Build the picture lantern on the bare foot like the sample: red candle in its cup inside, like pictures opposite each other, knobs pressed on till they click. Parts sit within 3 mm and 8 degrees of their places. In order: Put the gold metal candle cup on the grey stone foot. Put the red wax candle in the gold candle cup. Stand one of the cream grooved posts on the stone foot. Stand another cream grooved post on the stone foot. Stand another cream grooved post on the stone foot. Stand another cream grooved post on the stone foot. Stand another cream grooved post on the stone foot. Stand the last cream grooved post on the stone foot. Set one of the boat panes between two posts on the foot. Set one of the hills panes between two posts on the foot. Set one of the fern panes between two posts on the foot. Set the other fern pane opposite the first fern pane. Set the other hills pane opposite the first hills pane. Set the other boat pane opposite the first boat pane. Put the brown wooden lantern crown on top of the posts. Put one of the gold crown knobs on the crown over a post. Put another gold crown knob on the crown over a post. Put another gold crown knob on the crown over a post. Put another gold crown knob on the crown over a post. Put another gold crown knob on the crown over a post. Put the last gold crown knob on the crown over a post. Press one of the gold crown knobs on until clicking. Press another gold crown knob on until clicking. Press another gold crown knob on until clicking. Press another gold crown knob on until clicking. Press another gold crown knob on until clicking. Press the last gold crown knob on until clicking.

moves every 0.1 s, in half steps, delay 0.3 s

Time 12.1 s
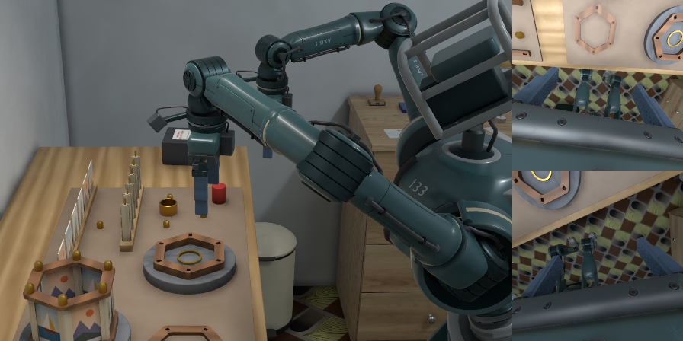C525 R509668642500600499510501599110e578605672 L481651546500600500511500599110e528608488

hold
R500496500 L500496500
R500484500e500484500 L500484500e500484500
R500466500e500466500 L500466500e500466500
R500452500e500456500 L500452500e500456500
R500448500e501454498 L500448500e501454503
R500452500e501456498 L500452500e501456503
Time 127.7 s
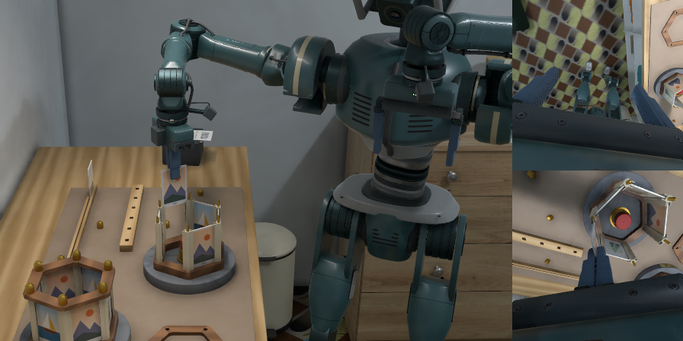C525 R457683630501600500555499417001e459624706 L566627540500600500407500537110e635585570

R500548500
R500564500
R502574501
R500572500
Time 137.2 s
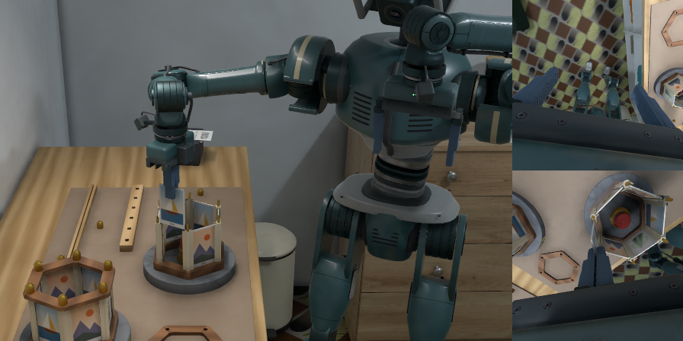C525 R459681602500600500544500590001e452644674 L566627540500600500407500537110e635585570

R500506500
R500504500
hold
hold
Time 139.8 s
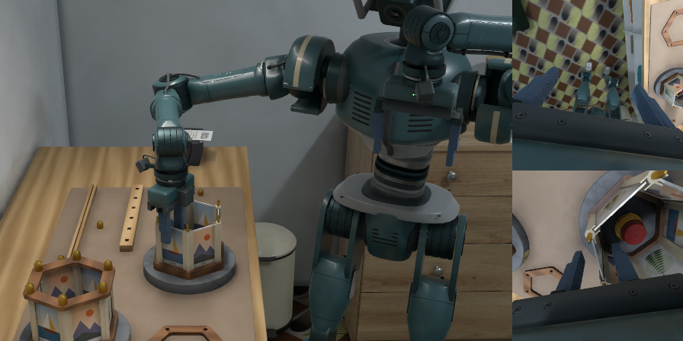C525 R459705603500600500544500590041e453649677 L566627540500600500407500537110e635585570

R500474500
R499460496
R497454484500498500500
R492466457500492500500
R488484428500486500500
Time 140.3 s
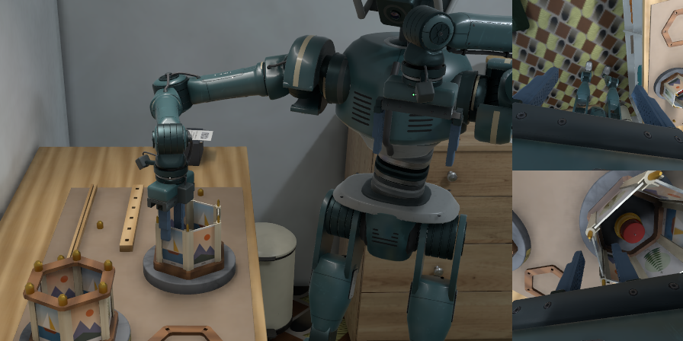C525 R459702602500600500544500590041e452649677 L566627540500600500407500537110e635585570

R489504409500484500500
R491516403500480500500
R496526405500478500500
R504536408500476500500
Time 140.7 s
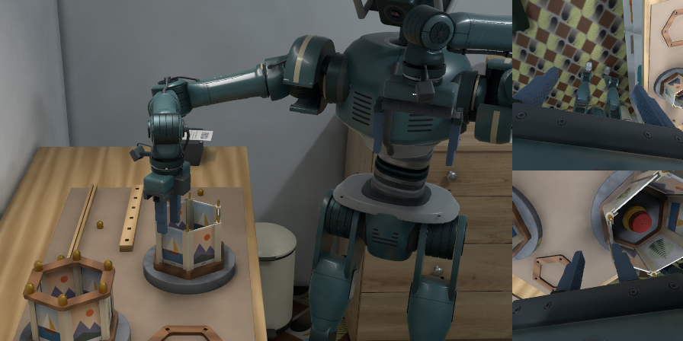C525 R457695594500600500539500592041e453650668 L566627541500600500407500537110e635585570

R515546414499474502500
R524554422497472501500
R535564438497472501500
R544572454499474502500
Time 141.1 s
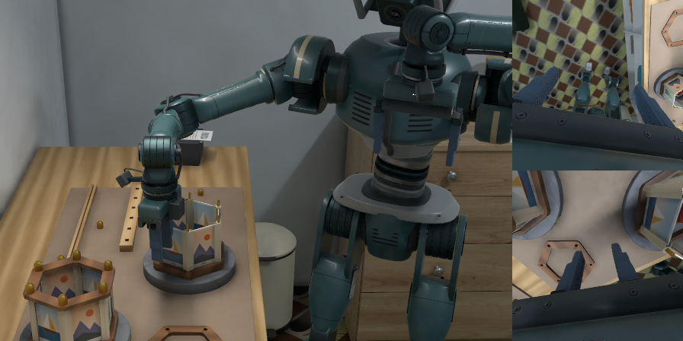C525 R457700574501600501524499597041e458654648 L566627540500600500407500537110e635585570

R546578472499478502500
R540576485498484499500
R523560496498490499500
R507540498
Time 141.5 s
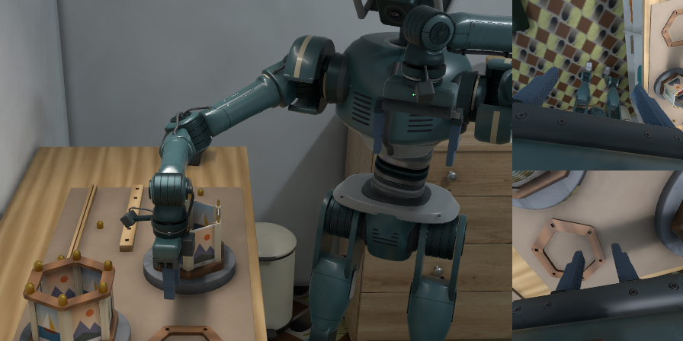C525 R464713560500600501504499600041e466658635 L566627540500600500407500537110e635585570

R500518500
hold
hold
hold
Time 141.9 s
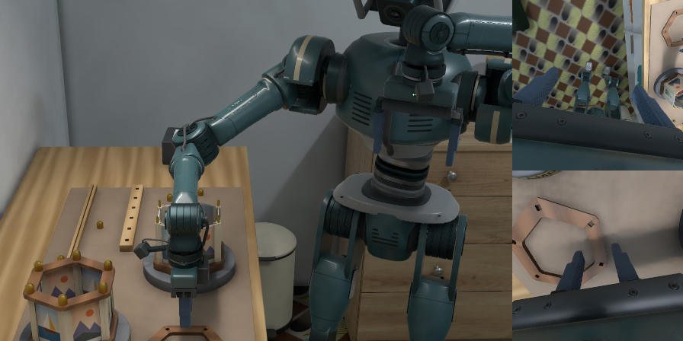C525 R469726558500600500496500600041e469663633 L566627540500600500407500537110e635585570

R500506500
R500512500
R500522500
R500526500
R501524498
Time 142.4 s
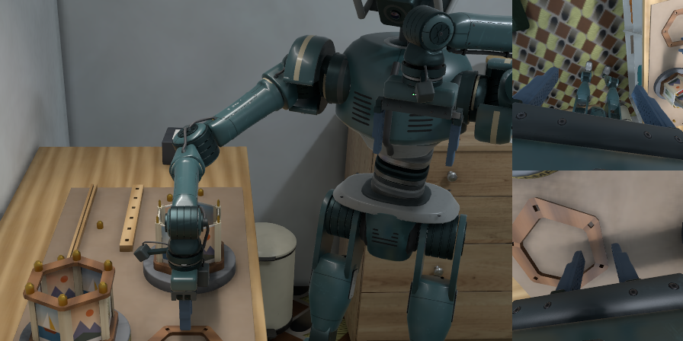C525 R469727558500600500496500600041e469664633 L566627540500600500407500537110e635585570

R500516500
R500508500
hold
hold
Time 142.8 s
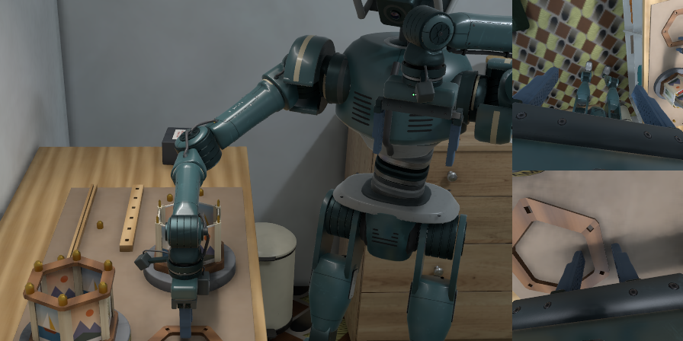C525 R469732558500600500496500600041e471666633 L566627540500600500407500537110e635585570

R500500500
R500500500500500500475
hold
hold
hold
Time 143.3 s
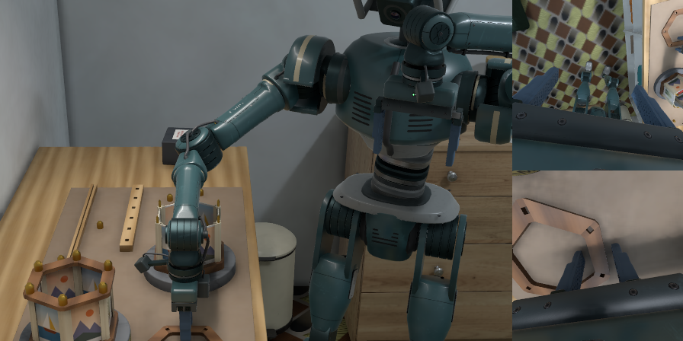C525 R469733558500600500496500600041e471666633 L566627540500600500407500537110e635585570

R500500500500500500492
hold
R500498500
R500486500
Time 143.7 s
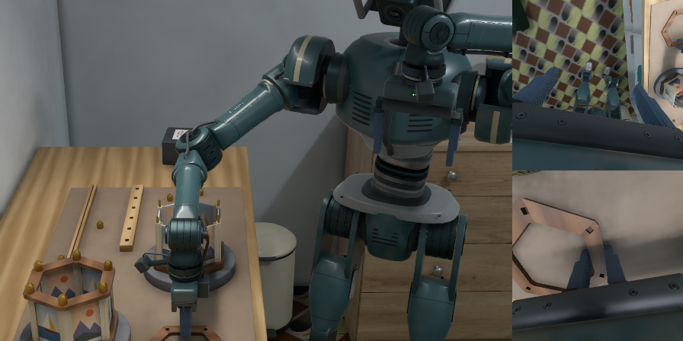C525 R469733558500600500496500600021e471666633 L566627540500600500407500537110e635585570

R500468500
R500438500
R499416502
R498402512500504500500
